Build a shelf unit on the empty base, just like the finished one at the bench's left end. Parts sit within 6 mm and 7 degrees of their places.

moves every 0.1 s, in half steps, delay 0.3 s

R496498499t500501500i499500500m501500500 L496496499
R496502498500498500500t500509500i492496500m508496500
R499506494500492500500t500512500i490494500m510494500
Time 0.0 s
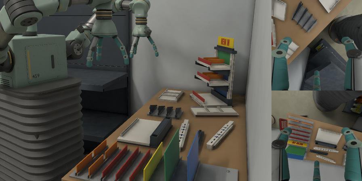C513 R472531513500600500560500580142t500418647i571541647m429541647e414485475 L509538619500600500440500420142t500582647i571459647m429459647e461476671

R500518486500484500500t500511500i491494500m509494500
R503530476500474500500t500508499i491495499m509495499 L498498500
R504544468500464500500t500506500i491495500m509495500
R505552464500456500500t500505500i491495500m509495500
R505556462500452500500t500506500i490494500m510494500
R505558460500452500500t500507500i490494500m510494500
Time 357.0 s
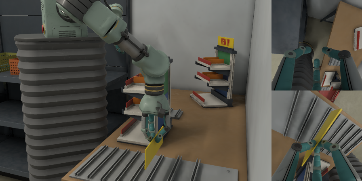C513 R515583461502600500407502536000t500490646i506504646m495504646e462482442 L483542687518598506592481535036t500526647i523487646m477487646e416477724

R531382576
R531382576
R528382578
R526384580
R524386582
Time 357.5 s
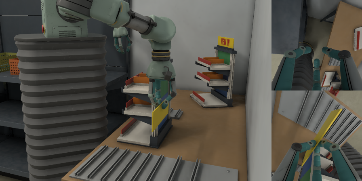C513 R522557477501600499407502536000t500490646i506504646m495504646e464480442 L484542687518598506592481535036t500526647i523487646m477487646e416477724

R519388587
R515392591
R507398600498500502500
R501406605e602488555
R496418614e605480564
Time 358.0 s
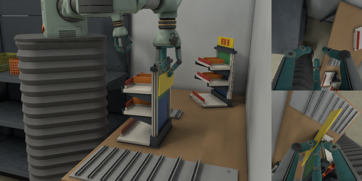C513 R528536492501600498407502537000t500490646i506504646m495504646e475480446 L484542687518598506592481535036t500526647i523487646m477487646e416477724

R491432620e604472572
R489452622
R487468615498498500500
R488484591
R490494565
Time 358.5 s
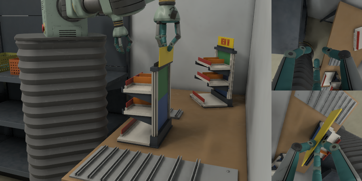C513 R529518514501600497407502537000t500490646i506504646m495504646e495477456 L484542687518598506592481535036t500526647i523487646m477487646e416477724

R494498533
R496498514
hold
hold
hold
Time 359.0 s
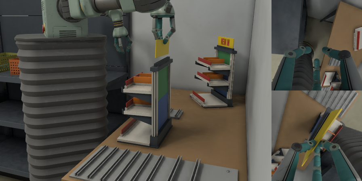C513 R527514532501600496407502536000t500490646i506504646m495504646e509475469 L484542687518598506592481535036t500526647i523487646m477487646e416477724

hold
hold
hold
hold
hold
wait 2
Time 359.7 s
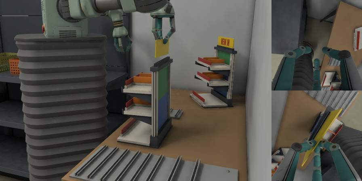C513 R527514533501600497407502536000t500490646i506504646m495504646e509475469 L484542687518598506592481535036t500526647i523487646m477487646e416477724

R496498498
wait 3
R496508499500502498500
R496516499501502494500
R496524499
R496522499
R498514502
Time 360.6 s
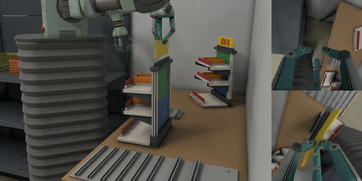C513 R527515532502600497407503536000t500490646i506504646m495504646e509476469 L484542687518598506592481535036t500526647i523487646m477487646e416477724

R499506504
R499504504502500498500
R498506500504500499500
R499510496506500497500
R499512494
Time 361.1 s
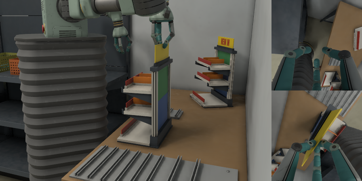C513 R527519533503600497407504537000t500490646i506504646m495504646e509478469 L484542687518598506592481535036t500526647i523487646m477487646e416477724

R501510494504500499500
R501506496502500502500
R500502498502500502500
R500500498
hold
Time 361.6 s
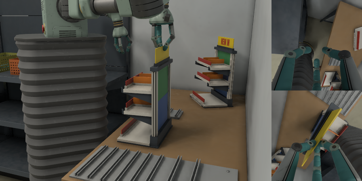C513 R527521532504600500407504537000t500490646i506504646m495504646e507480467 L483542687518598506592481535036t500526647i523487646m477487646e416477724

hold
hold
R498500500500500502500t500518490i480487484m522486483
R498500500502500502500t500514493i484490489m517489488
Rt500511495i488492492m514491491
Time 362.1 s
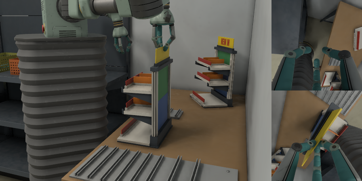C513 R527521532503600501407503537000t500490646i506504646m495504646e507480466 L483542687518598506592481535036t500526647i523487646m477487646e416477724

Rt500509496i490494494m511492493
Rt500508496i492495495m509493494
Rt500507497i493495496m508494495
Ri494496497m507495496
Rt500506497i495496497m506495496
hold
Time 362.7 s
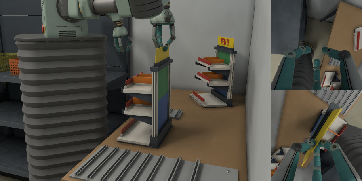C513 R527521532502600501407502537002t500489647i507505647m495505647e507480466 L484542687518598506592481535036t500526647i523487646m477487646e416477724

Rt500505497i495497497
Ri496497497m505495497
Rt500505498
Rm505496497
Ri496497498
Rt500503499i498498499m502498499
Rt500500499i499500500m500499500
Rt500498500i501501500m499501500
Rt500497500i503501500m497501500
Rt500496500i504502500m496502500
Rt500495500i505502500m493503500
Rt500498500i504502500
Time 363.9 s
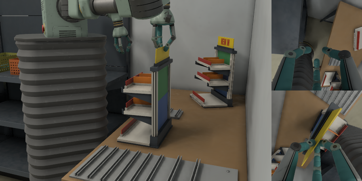C513 R527522532502600501407502537006t500487647i508506647m493506647e507480466 L484542687518598506592481535036t500526647i523487646m477487646e416477724

hold
hold
Ri501500500
Rm499499499
hold
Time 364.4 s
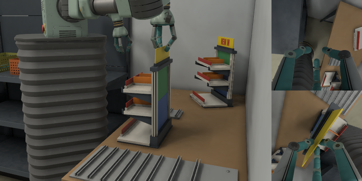C513 R527522532502600501407502537016t500483647i513508647m487509647e507480466 L484542687518598506592481535036t500526647i523487646m477487646e416477724

R498494500
R496490499
R496480499
R496468499
R498458498
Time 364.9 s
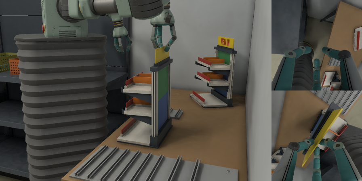C513 R527521532502600501407502537016t500483647i514508647m486508646e507480466 L484542687518598506592481535036t500526647i523487646m477487646e416477724

R498452498
R496456499
R496466499
R496478499
R498488500
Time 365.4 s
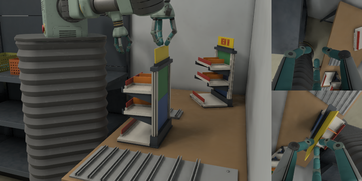C513 R527515532502600501407502537016t500483647i514508647m486508646e507477467 L484542687518598506592481535036t500526647i523487646m477487646e416477724

hold
hold
hold
hold
hold
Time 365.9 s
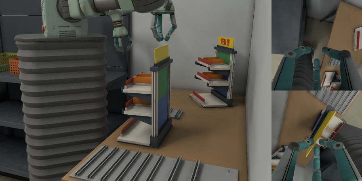C513 R527511532502600501407502537016t500483647i514508647m486508646e508475468 L484542687518598506592481535036t500526647i523487646m477487646e416477724

hold
hold
hold
hold
hold
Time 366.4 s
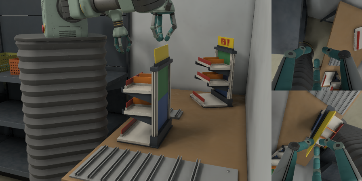C513 R527511532502600501407502537016t500483647i514508647m486508646e508475468 L484542687518598506592481535036t500526647i523487646m477487646e416477724

hold
R494500499498500498500t500497499i504502500m497502500
R490506503497500496500
R487516504493498493500i503502500
R487528504493498491500t500499500
R492538503
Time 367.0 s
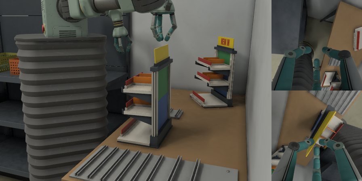C513 R527511532502600501407502537017t500483647i514508647m486508646e508475468 L484542687518598506592481535036t500526647i523487646m477487646e416477724

R496544501
R500538498
R500528498
R500514498
R498506500
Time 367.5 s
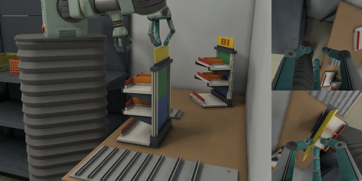C513 R526517533507600497407507536023t500480646i517510647m483510646e508477468 L484542687518598506592481535036t500526647i523487646m477487646e416477724

hold
hold
hold
Rt500504500i497498500m503499500
Ri496497500m504498500
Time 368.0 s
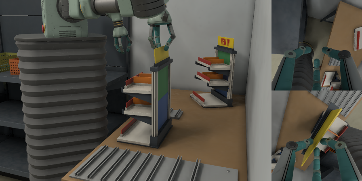C513 R526521533507600498407507536023t500480646i517510647m483510646e508479468 L484542687518598506592481535036t500526647i523487646m477487646e416477724

Rt500505500
Rt500504500i496497500m504498500
Rt500504500i495498500m504498500
Rt500504500i495498500m504498500
Rt500505500i495498500m504498500
Rt500499500i495497500m504497500
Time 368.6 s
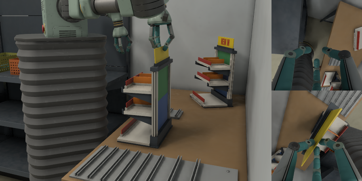C513 R526521533507600498407507536014t500486646i513507647m487508646e508479468 L484542687518598506592481535036t500526647i523487646m477487646e416477724

Rt500499500i500499500m504497500
Rm505497499
Rm505497499
Rt500509495i488493493m510494493
Rt500518490i477487484m519488485
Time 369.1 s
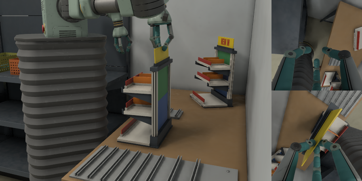C513 R526521533507600498407507536006t500487647i508505648m492505647e508479468 L484542687518598506592481535036t500526647i523487646m477487646e416477724

Rt500524485i470483476m526484476
Rm525485478
Rt500522487
Ri473485478
hold
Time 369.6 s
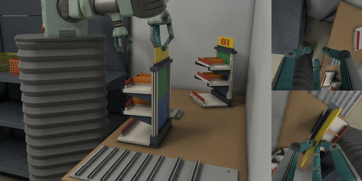C513 R526521533507600498407507536000t500489646i506503646m495503645e508479468 L484542687518598506592481535036t500526647i523487646m477487646e416477724

hold
hold
R502496496501500506500
R507496495504500513500
R507496495
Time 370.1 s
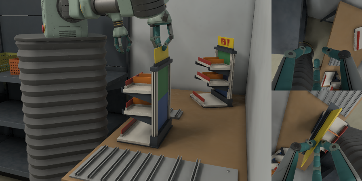C513 R526521533507600498407507536000t500489646i505503646m495503645e508479468 L484542687518598506592481535036t500526647i523487646m477487646e416477724

hold
R500498498502500502500
hold
hold
hold
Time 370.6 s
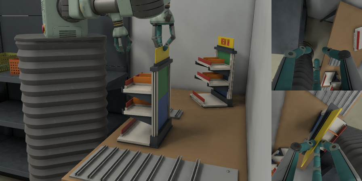C513 R527521532501600499407501536000t500489646i505504646m495503645e508480467 L484542687518598506592481535036t500526647i523487646m477487646e416477724

hold
R498498500500500502500t500519489i476486481m522486482
Rt500514492i481489487m517490488
Rt500511494i485491490m513492491
Rt500509496i488493493m510494494
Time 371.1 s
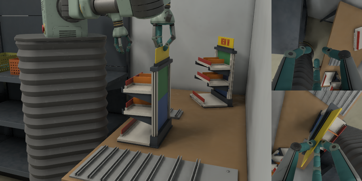C513 R527521532501600500407501536000t500489646i506504646m495503645e507480467 L484542687518598506592481535036t500526647i523487646m477487646e416477724

Rt500507497i490494494m508495495
Rt500506497i492495495m506496496
Rt500506497i493496496m505496496
Rt500505498i494496497m505497497
Rm504497497
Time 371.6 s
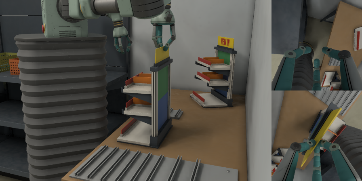C513 R527521533500600500407500536002t500488647i506504647m494504646e508480467 L484542687518598506592481535036t500526647i523487646m477487646e416477724

Rt500504498i495496497m504497498
Ri495497497
Rm503497498
hold
Ri496497497
Rt500502499i498498499m502499499
Rt500500501i500500501m500500501
Rt500498500i501501500m499501500
Rt500497500i502501500m497501500
Rt500496499i503502499m496502499
Rt500496500i506503500m494503500
Rt500499500
Rt500501500
Ri502501500
hold
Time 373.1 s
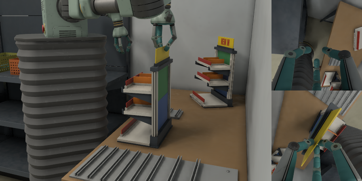C513 R527521533500600500407500536013t500482647i511507647m489507646e508480467 L484542687518598506592481535036t500526647i523487646m477487646e416477724

R496494499
R496490499
R496480499
R498468500502500500500
R498458498
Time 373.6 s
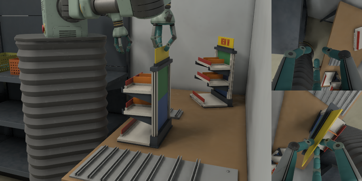C513 R527521533500600500407500536016t500484647i514508647m487508647e508480467 L484542687518598506592481535036t500526647i523487646m477487646e416477724

R498452498
R498456498
R498464500
R498478500
hold
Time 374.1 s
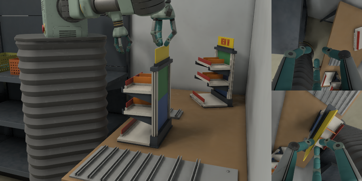C513 R527514532500600501407500536016t500484647i514508647m487508647e508476468 L484542687518598506592481535036t500526647i523487646m477487646e416477724

hold
hold
hold
hold
hold
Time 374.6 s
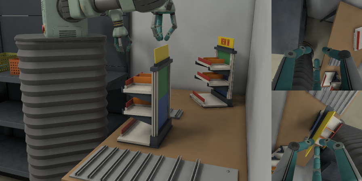C513 R527511532500600501407499536016t500484647i514508647m487508647e508475468 L484542687518598506592481535036t500526647i523487646m477487646e416477724

hold
hold
hold
hold
hold
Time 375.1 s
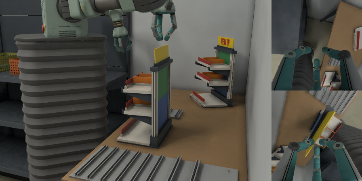C513 R527511532500600501407499536016t500484647i514508647m487508647e508475468 L484542687518598506592481535036t500526647i523487646m477487646e416477724

R494500501499500496500t500496500i504502500m496502500
R490504503497500494500
R487516504495500489500
R487528504494500487500
R492540501
